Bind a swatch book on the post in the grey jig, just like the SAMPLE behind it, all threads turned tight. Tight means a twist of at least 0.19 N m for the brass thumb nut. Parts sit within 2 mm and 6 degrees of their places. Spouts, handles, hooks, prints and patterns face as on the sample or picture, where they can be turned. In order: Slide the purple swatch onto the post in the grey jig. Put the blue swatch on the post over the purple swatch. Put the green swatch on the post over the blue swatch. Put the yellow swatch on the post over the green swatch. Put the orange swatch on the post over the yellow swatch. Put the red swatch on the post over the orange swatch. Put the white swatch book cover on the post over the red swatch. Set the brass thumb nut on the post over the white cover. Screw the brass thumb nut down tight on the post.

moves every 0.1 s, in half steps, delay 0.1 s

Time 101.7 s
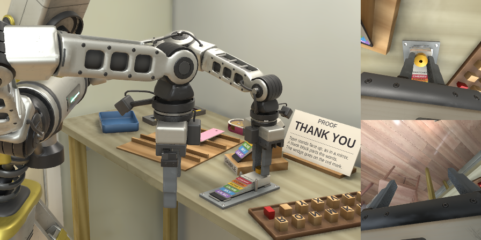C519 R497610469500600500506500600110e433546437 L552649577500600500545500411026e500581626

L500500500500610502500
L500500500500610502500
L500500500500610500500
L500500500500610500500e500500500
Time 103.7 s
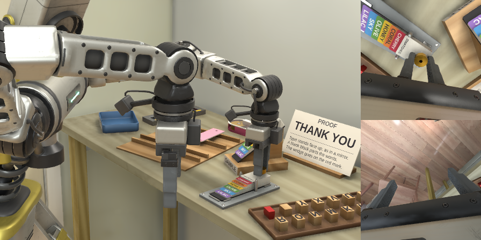C519 R497610469500600500506500600110e433546437 L552649577500600500556500583026e501588628

hold
L500500500500500500500
hold
L500500500500500500510
L500500500500500500509
hold
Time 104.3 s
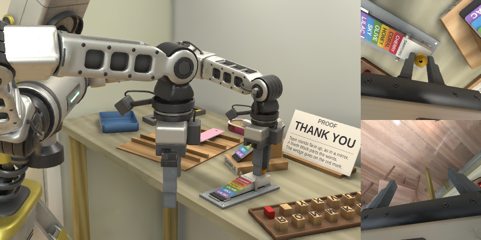C519 R497610469500600500506500600110e433546437 L552649577500600500560500580035e501588628

hold
L500500500500492500500
L500500500500454500500e500490498
L500500500500412500500
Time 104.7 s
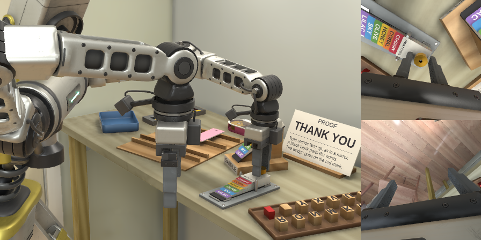C519 R497610469500600500506500600110e433546437 L552649577500600500554500584035e501588628

L500500500500394500500
L500500500500392500500
L500500500500390500500
L500500500500390500500
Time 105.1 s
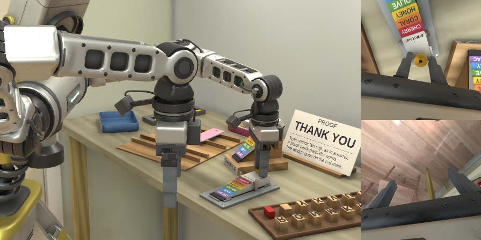C519 R497610469500600500506500600110e433546437 L552649577500600500478500598035e500587628

L500500500500390500500
L500500500500390500500
L500500500500390500500e498488500
L500500500500390500500
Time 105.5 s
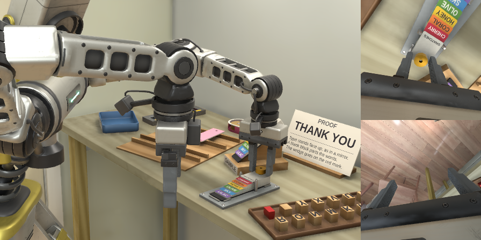C519 R497610469500600500506500600110e433546437 L552649577500600500418500558035e500586628

L500498500500390500500
L500500500500390500500
L500500500500390500500
L500500500500390500500
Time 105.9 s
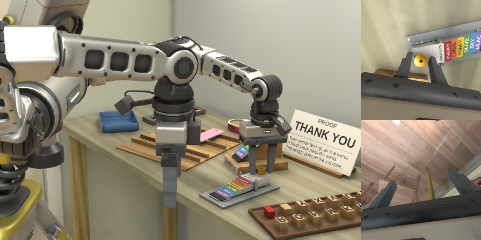C519 R497610469500600500506500600110e433546437 L552649577500600500405500468035e500584627

L500500500500390500500
L498500500500390500500e500486496
L500500500502390500500
L500498500500390500500
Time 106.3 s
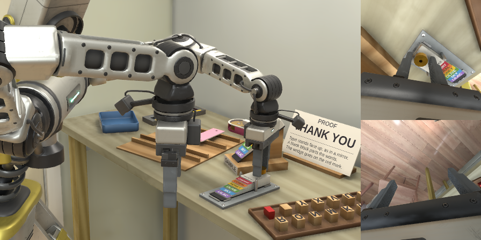C519 R497610469500600500506500600110e433546437 L551649577500600500460500408035e500583627

L500500500500390500500
L500500502500390500500
L500500500500390500500
L500500500500390500500
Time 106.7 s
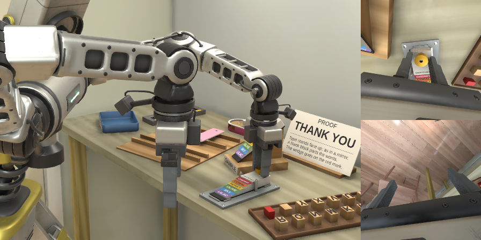C519 R497610469500600500506500600110e433546437 L551649577500600500532500405035e500581627

L500500500500390500500
L500500500500390500500
L500500500500392500500e499484494
L500500500500392500500
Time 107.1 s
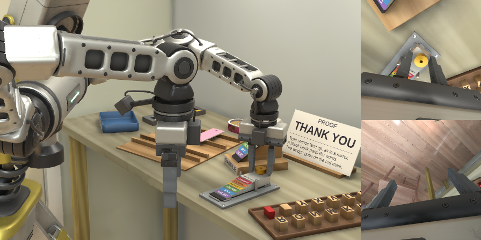C519 R497610469500600500506500600110e433546437 L551649578500600500595500470035e500580626

L500500500500390500500
L500500500500396500500
L500500500500436500500
L500500500500478502500
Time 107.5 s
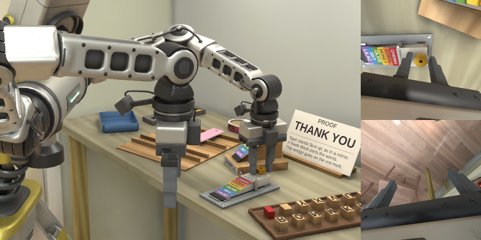C519 R497610469500600500506500600110e433546437 L551649577500600500592500539035e500577625

hold
L500500500500500500486
hold
hold
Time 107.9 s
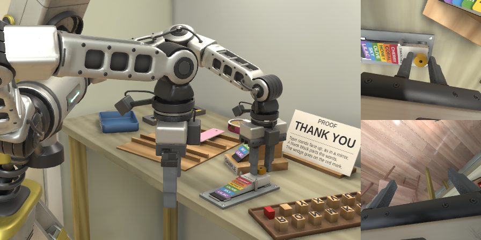C519 R497610469500600500506500600110e433546437 L551649577500600500588500548033e500577625

L500500500
L500500500500508500500
L500500500500548500494
L500500500500588500500
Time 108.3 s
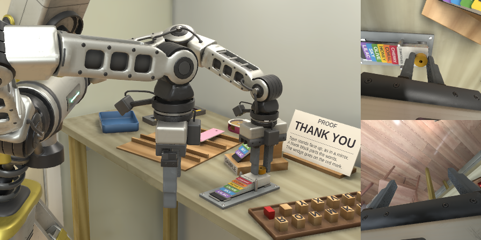C519 R497610469500600500506500600110e433546437 L551649577500600500591500542025e500577625

L500500500500606500500
L500500500500610500500
L500500500500610500500
L500500500500610500500
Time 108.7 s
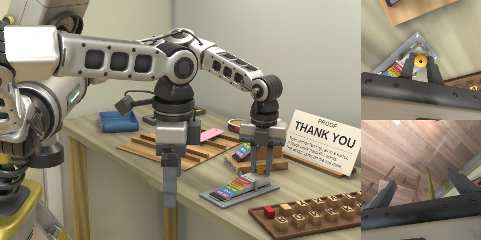C519 R497610469500600500506500600110e433546437 L551649577500600500593500464025e500579626

L500500500500610500500
L498500500500610500500e500502502
L498500500500610500500
L500500500500610500500
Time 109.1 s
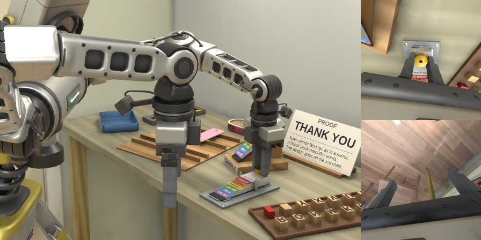C519 R497610469500600500506500600110e433546437 L551649577500600500536500407025e500581626

L500500500500610502500
L500500500500610502500
L500500502500610500500
L500500502498610500500
